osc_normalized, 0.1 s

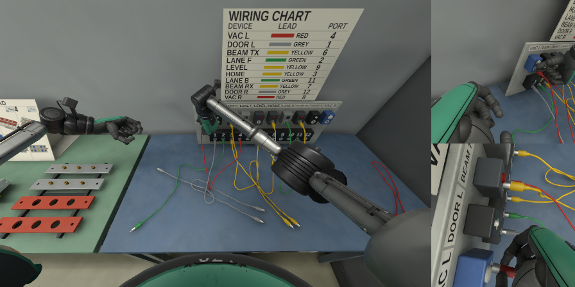R 608 58 178, 53 53 -67, -14 -72 -68, 2, tips 17 33 107, 18 55 109, 7 45 63, -10 43 55, -22 42 51. L 479 289 225, -22 -73 -65, -97 24 5, 11, tips 18 -28 106, 17 -65 108, 6 -43 74, -10 -40 66, -21 -39 60. Base. Head 0 45. Camera 86 1 596, 70 0 -72, 0 -100 0

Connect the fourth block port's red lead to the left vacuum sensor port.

[0.015, -0.001, 0.001, -0.001, 0.004, -0.007, 1.00, 0.000, 0.000, 0.000, 0.000, 0.000, 0.000, 0.000, 0.000, 0.000, 0.000, 0.000, 0.000, 0.000, 0.000, 0.000, 0.000, 0.000, 0.000, 0.000, 0.000, 0.000, 0.75, 0.000, 0.000, 0.000, 0.000, 0.000, 0.000, 0.000, 0.000, 0.000, 0.000, 0.000, 0.000, 0.000, 0.000, 0.000, 0.000, 0.000, 0.000, 0.000, 0.000]
